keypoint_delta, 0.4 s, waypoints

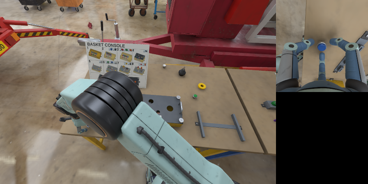R -289 674 238, 1 100 0, 34 -1 94, 48, tips 0 -32 146, 28 16 146, -27 16 146. Base. Camera 701, 0 82 57, 100 0 0

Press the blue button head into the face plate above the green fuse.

R500500500504500512496500488t500507500i494497500m506496500 B500500500
